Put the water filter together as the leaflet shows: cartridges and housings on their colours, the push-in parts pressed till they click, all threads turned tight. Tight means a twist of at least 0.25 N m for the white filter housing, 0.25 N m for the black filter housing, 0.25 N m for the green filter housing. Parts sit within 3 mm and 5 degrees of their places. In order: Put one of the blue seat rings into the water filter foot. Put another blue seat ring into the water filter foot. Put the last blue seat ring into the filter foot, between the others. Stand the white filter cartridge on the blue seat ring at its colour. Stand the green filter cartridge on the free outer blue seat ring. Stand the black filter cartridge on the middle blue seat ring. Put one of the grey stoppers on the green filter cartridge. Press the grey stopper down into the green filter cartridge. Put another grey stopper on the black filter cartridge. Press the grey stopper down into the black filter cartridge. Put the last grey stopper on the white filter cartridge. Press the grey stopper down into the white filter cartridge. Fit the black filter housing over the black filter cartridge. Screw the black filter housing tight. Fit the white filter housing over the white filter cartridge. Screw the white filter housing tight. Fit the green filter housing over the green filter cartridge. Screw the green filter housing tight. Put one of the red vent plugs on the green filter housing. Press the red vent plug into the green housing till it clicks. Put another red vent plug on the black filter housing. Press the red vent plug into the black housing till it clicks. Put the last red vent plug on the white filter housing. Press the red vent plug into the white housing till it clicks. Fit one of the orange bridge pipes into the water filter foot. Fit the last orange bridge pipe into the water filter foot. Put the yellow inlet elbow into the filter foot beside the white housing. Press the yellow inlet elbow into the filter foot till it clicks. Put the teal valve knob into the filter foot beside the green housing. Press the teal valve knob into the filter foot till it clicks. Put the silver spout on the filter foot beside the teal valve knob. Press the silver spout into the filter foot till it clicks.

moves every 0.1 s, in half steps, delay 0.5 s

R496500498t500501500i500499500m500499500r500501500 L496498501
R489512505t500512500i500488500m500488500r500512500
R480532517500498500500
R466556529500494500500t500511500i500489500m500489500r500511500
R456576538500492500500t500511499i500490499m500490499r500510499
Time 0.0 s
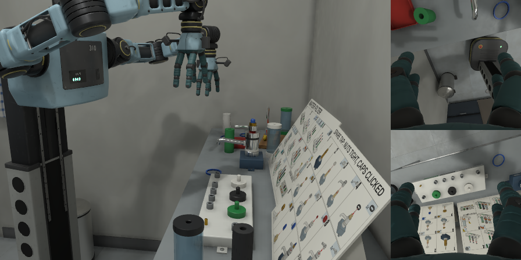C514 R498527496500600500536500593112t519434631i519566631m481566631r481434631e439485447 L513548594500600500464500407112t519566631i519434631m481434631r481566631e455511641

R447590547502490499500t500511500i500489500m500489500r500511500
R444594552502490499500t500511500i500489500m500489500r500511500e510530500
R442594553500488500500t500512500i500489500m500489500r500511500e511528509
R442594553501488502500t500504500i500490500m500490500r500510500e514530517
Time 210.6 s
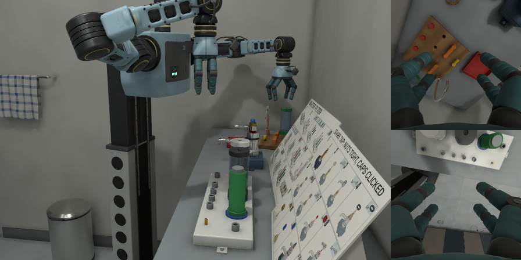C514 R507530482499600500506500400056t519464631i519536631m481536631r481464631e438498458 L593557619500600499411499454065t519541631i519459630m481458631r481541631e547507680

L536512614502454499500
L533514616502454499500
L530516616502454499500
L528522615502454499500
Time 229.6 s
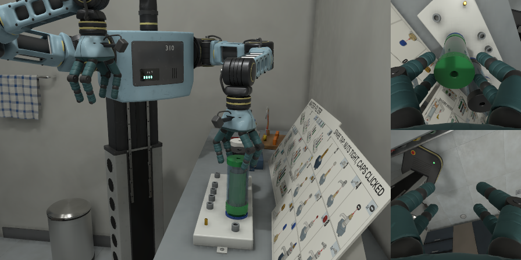C514 R445531445500600500455500411056t519464631i519536631m481536631r481464631e373498459 L528573453500600500415500552056t519536631i519464631m481463631r481536631e551511526

L500498503500368500500
L502498503500368500500
L500500503499368498500
L500500503499368498500
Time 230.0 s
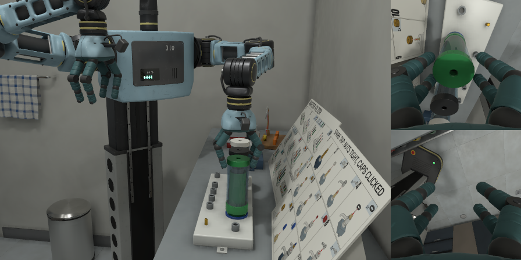C514 R445531445500600500455500411056t519464631i519536631m481536631r481464631e373498459 L528573453500600500404500473056t519536631i519463631m481464631r481536632e551509526

L500498503499368498500
L501498504500368500500
L501498504500368500500
L501498504500368500500
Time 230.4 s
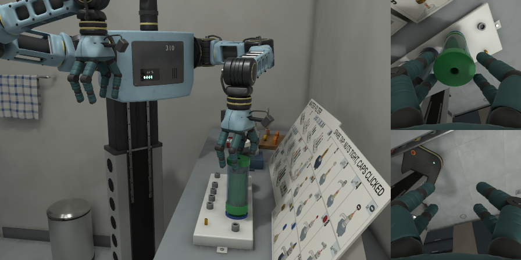C514 R445531445500600500455500411056t519464631i519536631m481536631r481464631e373498459 L528573453500600501446500416056t519536631i519463631m481464631r481536632e551509526

L501498504500368500500
L500500503500370500500
L500500503500368500500
L500500503500368500500
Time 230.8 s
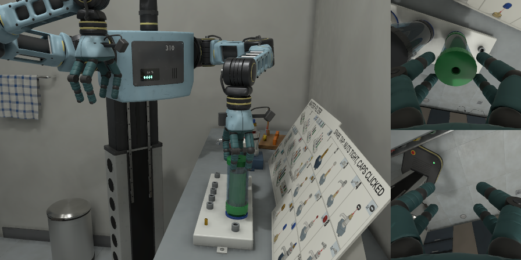C514 R445531445500600500455500411056t519464631i519536631m481536631r481464631e373498459 L528573453500600500534500406056t519536631i519463631m481464631r481536632e551509526

L501498504500368500500
L501498504499372498500
L502498503499406498500
L500498503500450500500
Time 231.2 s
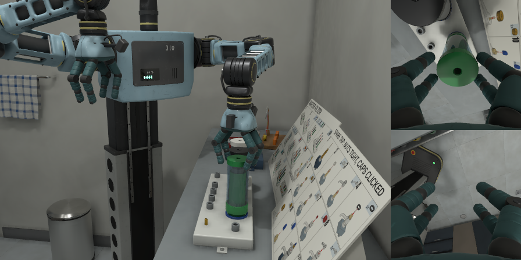C514 R445531445500600500455500411056t519464631i519536631m481536631r481464631e373498459 L528573453500600500588500452056t519536631i519463631m481464631r481536632e551508526

L500500503
L500500503498496501500
hold
hold
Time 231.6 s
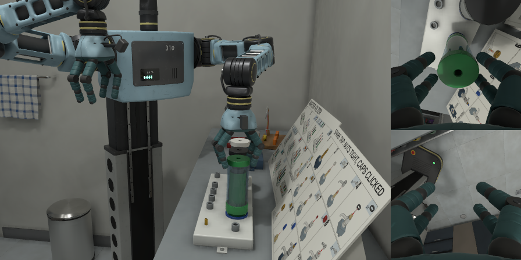C514 R445531445500600500455500411056t519464631i519536631m481536631r481464631e373498459 L528573453500600500595500531056t519536631i519463631m481464631r481536632e551508526

L501498504500502500500t500496500i500503500m500504500r500496500
L501498504500504500500t500488500i500512500m500512500r500488500
L501498504500504500500t500488500m500512500r500488500
L500498503500508500500t500496500i500508500m500508500r500499499
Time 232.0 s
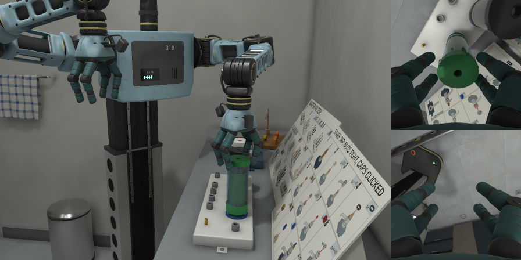C514 R445531445500600500455500411056t519464631i519536631m481536631r481464631e373498459 L528573453500600500586500551056t519536631i519463631m481464631r481536632e551508526

L498498501500520500500t500497499i500504499m500505499r500492498
L497500502500538500500t499492497i500511496m500513496r500484495
L500500503500562500500t499487496i500516495m500518495r500478494
L500498503500582500500m500516495
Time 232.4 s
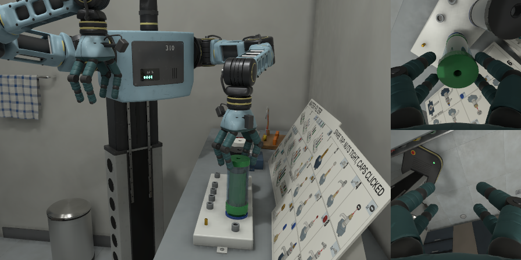C514 R445531445500600500455500411056t519464631i519536631m481536631r481464631e373498459 L528573453500600500586500550045t519530631i519469632m481470631r481532632e551508526

L498498501500600500500i500514496
L498498501500614500500t500489497m500516495
L498498501500620500500
L497498502500622500500
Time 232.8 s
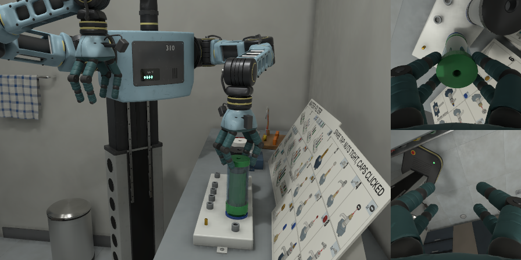C514 R445531445500600500455500411056t519464631i519536631m481536631r481464631e373498459 L528573453500600500593500536039t519529631i519473631m481472631r481531631e551508526

L496498501500622500500
L496498501500624500500
L496498501500624500500
L496498501500624500500
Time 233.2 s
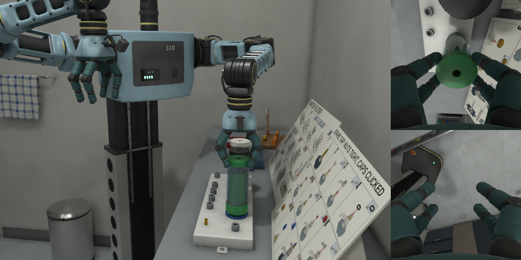C514 R445530445500600500455500411056t519464631i519536631m481536631r481464631e373498459 L528573453500600500599500485039t519528630i519473631m481472631r481530631e551508526

L494498502500624500500
L494498502501624502500
L494498502501624502500
L494498502498622501500
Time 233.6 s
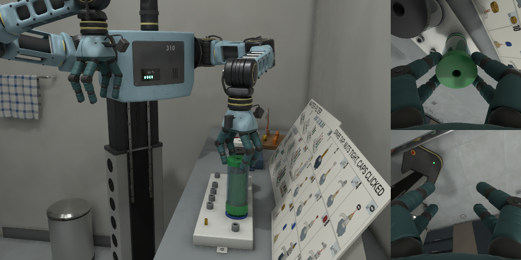C514 R445530445500600500455500411056t519464631i519536631m481536631r481464631e373498459 L528573453500600500554500416039t519528630i519473631m481472630r481530631e551509526

L492498503498622501500i500516495m500518495r500482495
L493498505500624500500
L495498503500624500500
L495498503500624500500
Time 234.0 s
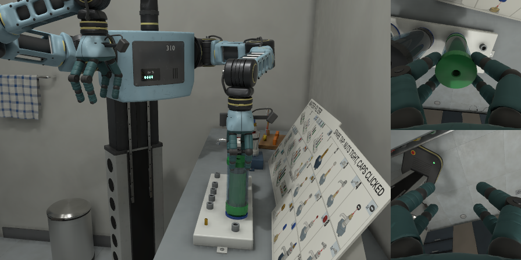C514 R445531445500600500455500411056t519464631i519536631m481536631r481464631e373498459 L529573453500600501481501402039t519527630i519472631m481471630r481529631e551510525

L495498503501622502500
L496498505501622502500
L496498505501624502500
L496500505498624501500
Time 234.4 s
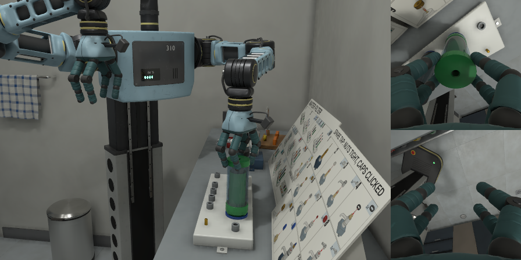C514 R445531445500600500455500411056t519464631i519536631m481536631r481464631e373498459 L528573453501600500418501442039t519527630i519472630m481471630r481528631e551510526

L496500505498624501500
L498500504501622502500
L497500502501622502500
L497500502501616502500
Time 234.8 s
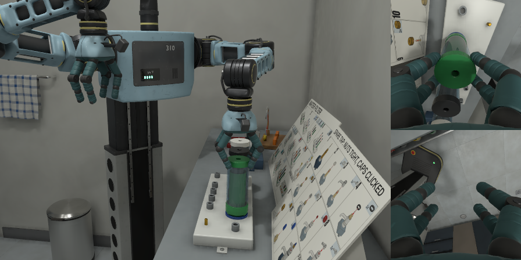C514 R445531445500600500455500411056t519464631i519536631m481536631r481464631e373498459 L528574453501600501401501514039t519527630i519472630m481471630r481528630e551511526

L497500502500582500500
L497498502500542500500
hold
hold
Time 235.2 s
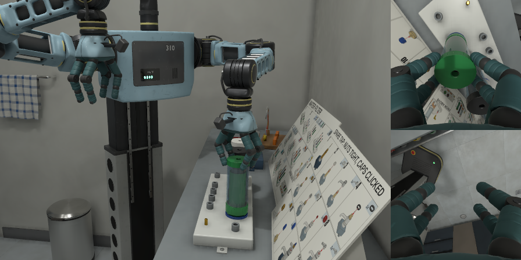C514 R445531445500600500455500411056t519464631i519536631m481536631r481464631e373498459 L528574453500600500438500578038t519527630i519472630m481471630r481528630e551511526

hold
Lt499493499i500512497m500515496r500487497
L497498502500498500500t500498499i500504499m500505499r500495499
L497498502500488500500t500501500i500499500m500499500r500501500
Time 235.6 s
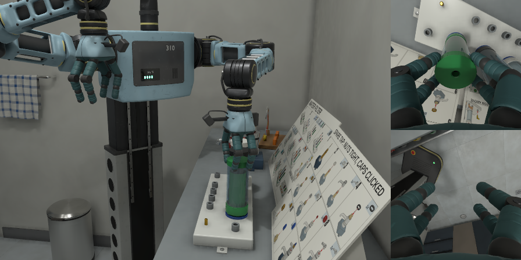C514 R445530445500600500455500411056t519464631i519536631m481536631r481464631e373498459 L528574453500600500477500597038t519527630i519472630m481471630r481529630e551511526

L498496504500474500500t500503500i500497500m500497500r500503500
L498496504500438500500t500504500i500495500m500495500r500504500
L498496504500402500500t500507500i500493500m500494500r500506500
L500498503500378500500t500505501i500494501m500494501
L501500504498370501500m500497501r500503501
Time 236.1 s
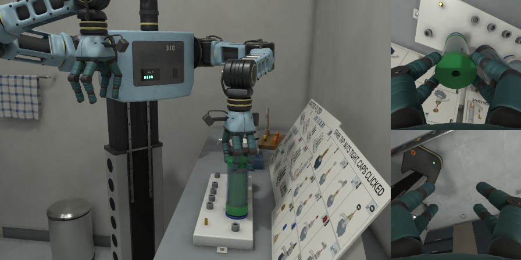C514 R445531445500600500455500411056t519464631i519536631m481536631r481464631e373498459 L528574453500600500476500597041t519528630i519471630m481470630r481530631e551511526

L502500503498368501500t499501501i500499501m500500501e499492498
L502498503499368498500m500501500
L501498504500368500500r500499500
L500498503500368500500
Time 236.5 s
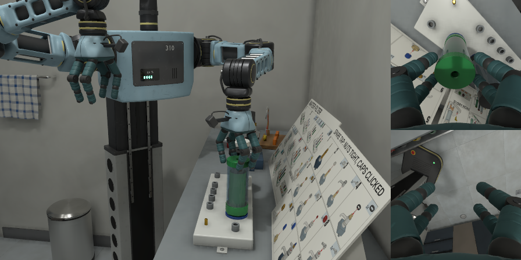C514 R444531445500600500455500411056t519464631i519536631m481536631r481464631e373498459 L527573453500600500432500573053t519535630i519465630m481464631r481535631e551511526

L500500503500368500500
L501498504499368498500
L501498504499368498500
L501498504500368500500
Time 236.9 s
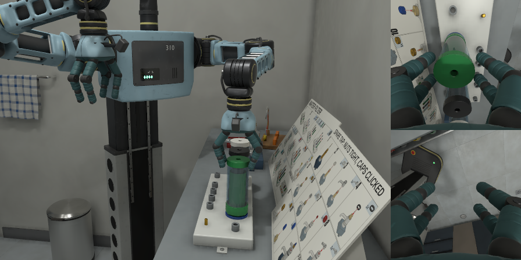C514 R445531445500600500455500411056t519464631i519536631m481536631r481464631e373498459 L528573453500600500400500510055t518536631i519464631m481463631r481537631e551510526

L500500503500368500500
L500500503500368500500
L500498503500368500500
L501498504500368500500
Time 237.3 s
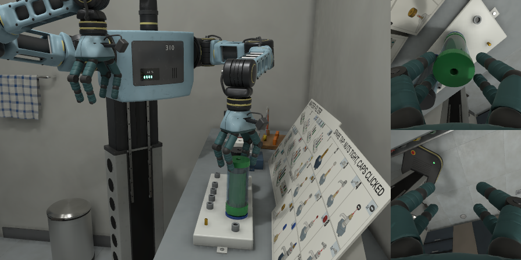C514 R445531445500600500455500411056t519464631i519536631m481536631r481464631e373498459 L528573453500600500432500426055t518536631i519464631m481464631r481536631e551509526

L501498504500368500500
L501498504499368498500
L500498503499368498500
L500498503500368500500
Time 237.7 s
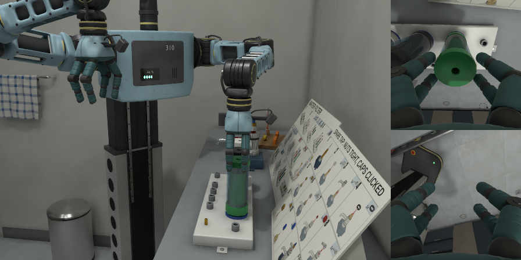C514 R445531445500600500455500411056t519464631i519536631m481536631r481464631e373498459 L528573453500600500508500400055t518536631i519464631m481464631r481536631e551509526

L500500503500368500500
L501500504500368500500
L501500504500368500500
L501498504500376500500
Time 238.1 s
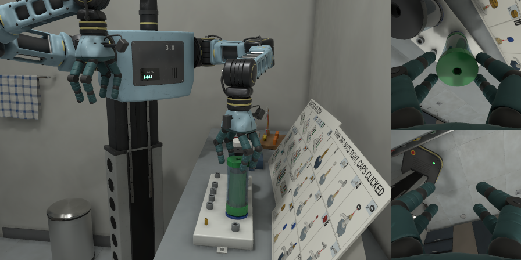C514 R445531445500600500455500411056t519464631i519536631m481536631r481464631e373498459 L528573453500600500578500438055t518536631i519464631m481464631r481536631e551509526

L501498504500414500500
L500498503
L500498503498486501500
hold
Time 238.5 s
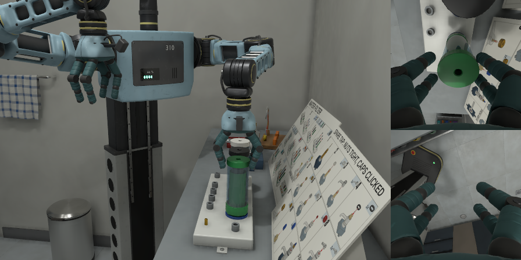C514 R445531445500600500455500411056t519464631i519536631m481536631r481464631e373498459 L528574453500600500599500515055t518536631i519464631m481464631r481536631e551508526

hold
L501500504500502500500
hold
hold
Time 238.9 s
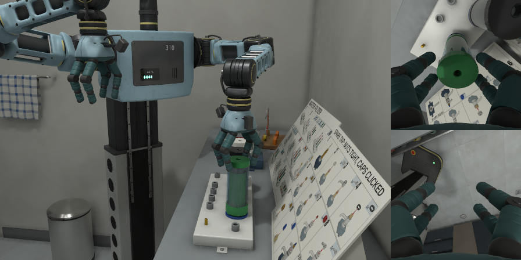C514 R445531445500600500455500411056t519464631i519536631m481536631r481464631e373498459 L528573453500600500586500551055t518536631i519464631m481464631r481536631e551508526

Lt500494500i500506500m500506500r500494500
L501498502500502500500t500488500i500512500m500512500r500488500
L501498502500504500500t500488500i500512500m500512500r500488500
L500498503500508500500t500499499i500502499m500502499r500497499
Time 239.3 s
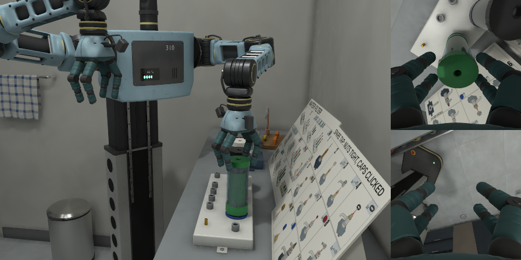C514 R445531445500600500455500411056t519464631i519536631m481536631r481464631e373498459 L528573453500600500586500551055t518536631i519464631m481464631r481536631e551508526

L498498501500520500500t500495498i500507498m500508498r500490498
L498498501500538500500t500490497i500515495m500516495r500482495
L498498501498562501500t500487497i500517495m500519495r500479494
L498498501498582501500m500517496
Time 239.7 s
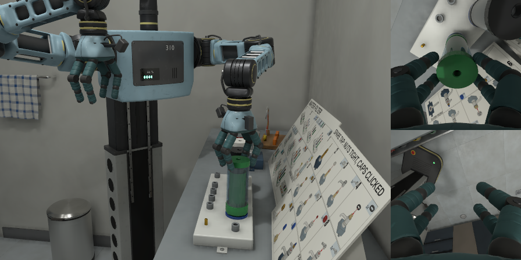C514 R445531445500600500455500411056t519464631i519536631m481536631r481464631e373498459 L528573453500600500586500550043t518530632i519471631m481470631r481532632e551508526

L498498501498600501500
L498498501500614500500
L498498501500620500500
L497498502500624500500
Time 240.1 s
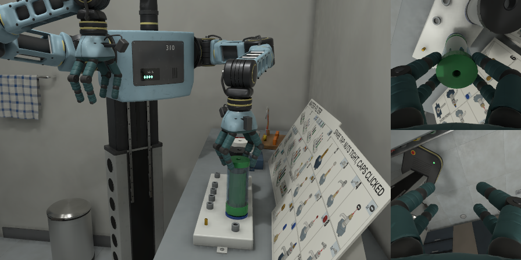C514 R445531445500600500455500411056t519464631i519536631m481536631r481464631e373498459 L528574453500600500593500536040t519529631i519473631m481472631r481531631e551508526

L496498501500624500500
L496498501500624500500
L496498501498622501500
L496498501498622501500
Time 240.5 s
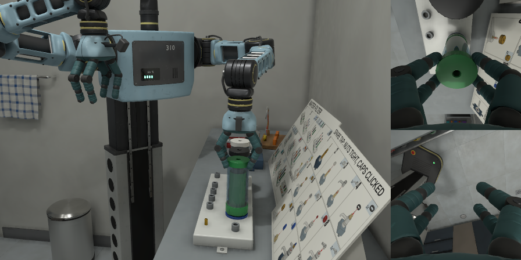C514 R445530445500600500455500411056t519464631i519536631m481536631r481464631e373498459 L528574453500600500594500467039t519529631i519473631m481472631r481530631e551509526

L494498502500624500500
L494498502500624500500
L494498502500624500500
L494498502500624500500
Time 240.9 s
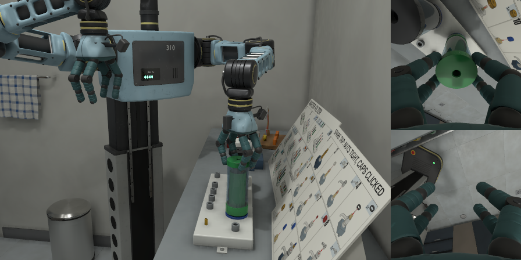C514 R445530445499600500455500411056t519464631i519536631m481536631r481464631e373498459 L528574453500600501553500415039t519528631i519473631m481472631r481530631e551509526

L494498502500624500500
L492498503500624500500i500517496m500518495r500482496
L493498505501622502500
L495500503501622502500
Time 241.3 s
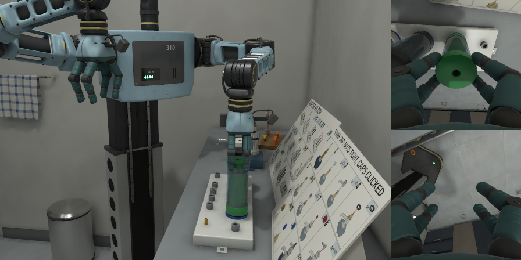C514 R445531445499600500455500411056t519464631i519536631m481536631r481464631e373498459 L529574453500600501481501402039t519528630i519472631m481471631r481529631e551510526

L495500503500624503500t499491498i501519495m501520495
L496500505500624503500
L496500505498624501500
L496500505500622500500
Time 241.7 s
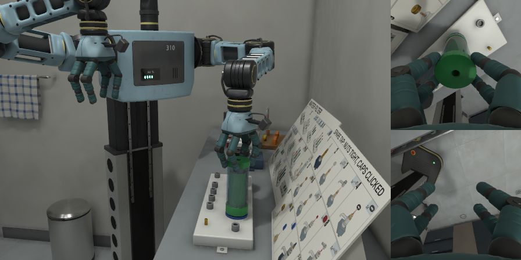C514 R445531445500600500455500411056t519464631i519536631m481536631r481464631e373498459 L528574453501600500418501442039t519527630i519471631m481470631r481528631e551510526

L496500505500622500500i501519495m501519495r501483495
L498500504501624502500
L498500504501624502500
L498500504501616502500
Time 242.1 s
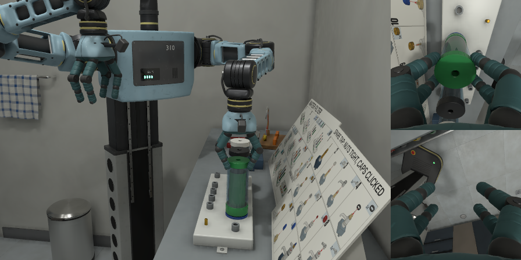C514 R445531445500600500455500411056t519464631i519536631m481536631r481464631e373498459 L528574453500600500403500523039t519527630i519471631m481470631r481528631e551511526

L497500502500582500500i501518495m501520494r501483495
hold
hold
Li501517495m501518495r501482495
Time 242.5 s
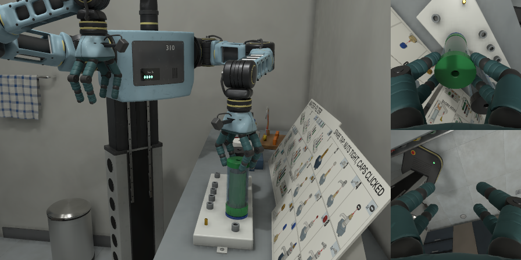C514 R445531445500600500455500411056t519464631i519536631m481536631r481464631e373498459 L528574453500600500445500584039t518527630i519472631m481470631r481528631e551511526

hold
Lt500492498i501513497m501514497r501486497
Lt500497499i500504499m500505499r500495499
L498498504500498500500t500501500i500499500m500499500r500501500
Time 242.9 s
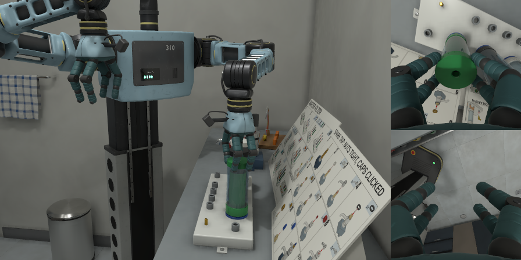C514 R445531445500600500455500411056t519464631i519536631m481536631r481464631e373498459 L528574453500600500478501598039t518528630i519472631m481471631r481529631e551511526

L498498504500490500500t500503500i500497500m500497500r500503500
L498496504500474500500t500505500i500495500m500495500r500505500
L498496504500438500500t500507500i500493500m500494500r500506500
L500498503500402500500m500494500r500505500
L501500504500378500500t500503500m500498500r500502500
L502500503500370500500
Re502500499 L502498503500368500500m500501500e496492498
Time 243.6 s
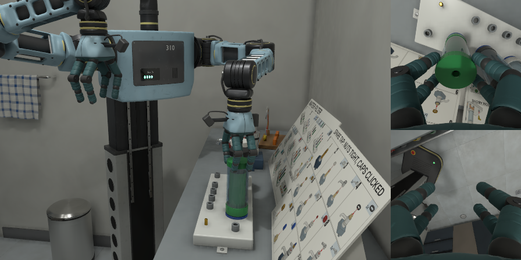C514 R445531445500600500455500411056t519464631i519536631m481536631r481464631e373498459 L528574453500600500475500597044t519530630i519470631m481468631r481532631e551511526

L501498504499368498500
L500498503499368498500
L500498503499368498500
L500498503498368501500
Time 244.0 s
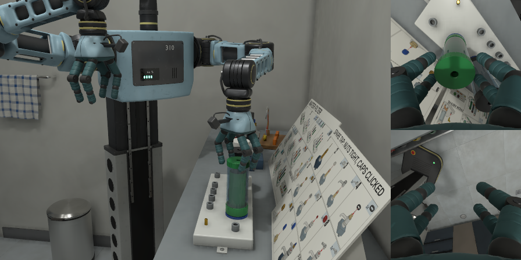C514 R445531445500600500455500411056t519464631i519536631m481536631r481464631e373498459 L527574453500600500432500573055t519536630i519464631m481463631r481536631e551511526

L501498504498368501500
L501500504500368500500
L501500504500368500500
L500500503500368500500
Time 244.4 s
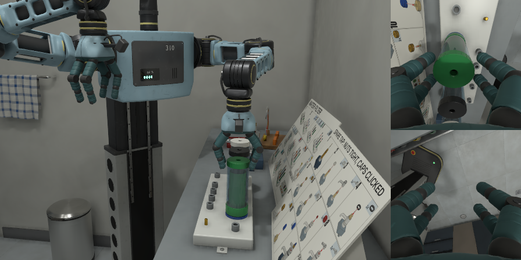C514 R445531445500600500455500411056t519464631i519536631m481536631r481464631e373498459 L528574453500600500400500500056t519536630i519464631m481463631r481536631e551510526

L500498503500368500500
L501498504500368500500
L501498504500368500500
L501498504500368500500
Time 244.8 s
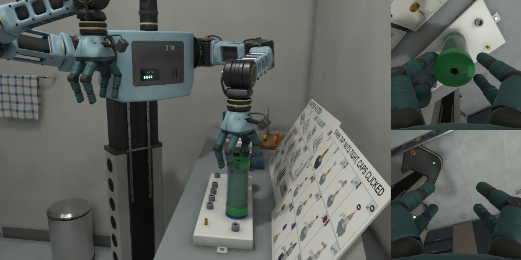C514 R445531445500600500455500411056t519464631i519536631m481536631r481464631e373498459 L528574453500600500440500420056t519536630i519464631m481463631r481536631e551510526

L500498503500368500500
L500498503500368500500
L500500503500368500500
L501500504500368500500
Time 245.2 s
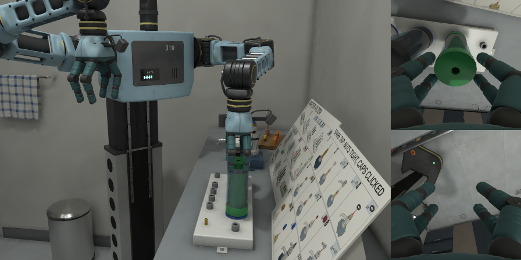C514 R445531445500600500455500411056t519464631i519536631m481536631r481464631e373498459 L528574453500600500508500400056t519536630i519464631m481463631r481536631e551510526

L501498504500368500500
L502498503500368500500
L501498502500376500500
L500498503500414500500
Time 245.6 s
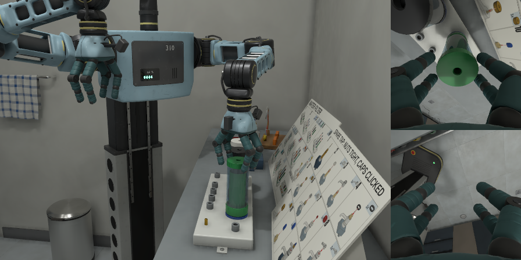C514 R445531445500600500455500411056t519464631i519536631m481536631r481464631e373498459 L528574453499600500578500438056t519536630i519464631m481463631r481536631e551509526

hold
L501498504500488500500
L501500504
hold
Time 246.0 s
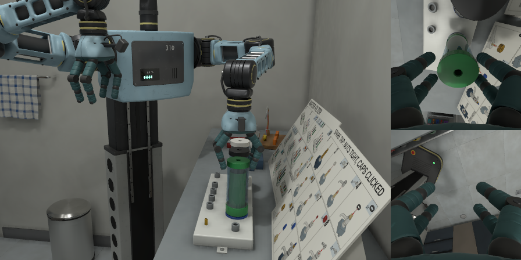C514 R445531445500600500455500411056t519464631i519536631m481536631r481464631e373498459 L528574453500600500599500515056t519536630i519464631m481463631r481536631e551509526

Lt500494500i500506500m500506500r500494500
Lt500488500i500512500m500512500r500488500
L500498503500502500500t500488500m500512500r500488500
L500498503500504500500t500499500i500501500m500502500r500497500
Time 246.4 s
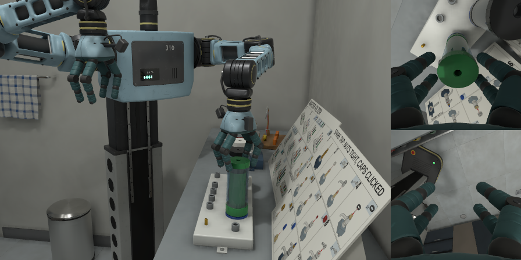C514 R445531445500600500455500411056t519464631i519536631m481536631r481464631e373498459 L528574453500600500586500551056t519536630i519464631m481463631r481536631e551509526

L498498501500508500500t500496499i500506499m500508498r500490498
L498498501500522500500t500491497i500514496m500516495r500483495
L498498501498538501500t500488497i500517495m500518495r500480494
L498498501498562501500i500515496
L498498501498582501500r500480495
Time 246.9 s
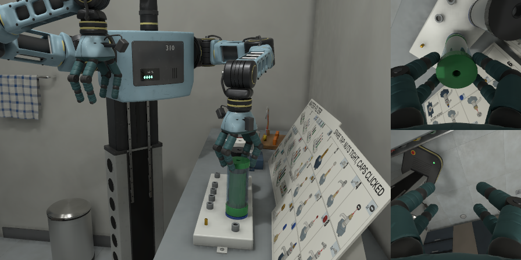C514 R445530445500600500455500411056t519464631i519536631m481536631r481464631e373498459 L528574453500600500586500551042t519530631i519471631m481470631r481531631e551509526

L498498501500602500500
L498498501500614500500
L497498500500622500500
L497498500500626500500
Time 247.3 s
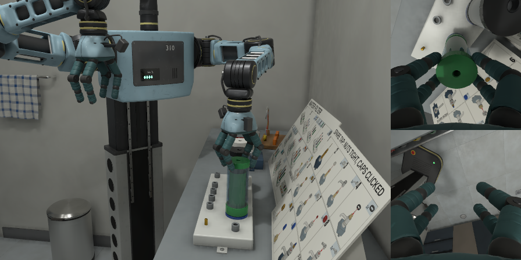C514 R445531445500600500455500411056t519464631i519536631m481536631r481464631e373498459 L528574453500600500591500540040t519529630i519473630m481472630r481531631e551509526

L496498501500626500500
L496498501498626501500
L496498501498626501500
L494498499500626500500
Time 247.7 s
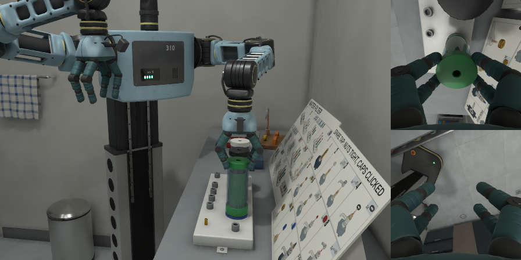C514 R445530445500600500455500411056t519464631i519536631m481536631r481464631e373498459 L528574453500600500599500484040t519529630i519473630m481472630r481531631e551509526

L493498500500626500500
L493498500500626500500
L494500502500626500500
L492500503500626500500
